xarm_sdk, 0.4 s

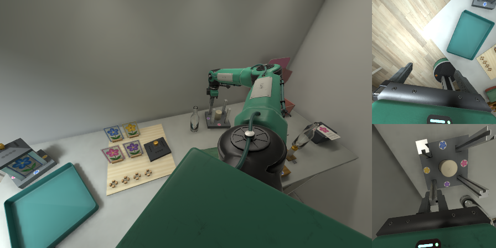R 389 -852 131, 0 1 -100, -57 82 1, 18. L 590 383 463, 0 0 -100, 0 -100 0, 110. Base. Head -57 44. Camera 99 -69 719, 39 -60 -70, -84 -55 0
right.set_servo_cartesian([389.4, -851.8, 130.8, 179.6, 0.2, -145.4])
right.set_gripper_position(137)
left.set_servo_cartesian([590.4, 382.8, 462.8, 179.9, 0.1, 0.0])
left.set_gripper_position(850)
base.move(0.0, 0.0, 0.0)
head.move(-56.9, 44.4)

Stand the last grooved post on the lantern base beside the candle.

right.set_servo_cartesian([389.7, -851.8, 128.4, 179.6, 0.1, -145.4])
right.set_gripper_position(276)
left.set_servo_cartesian([590.5, 382.4, 462.7, 180.0, 0.1, 0.0])
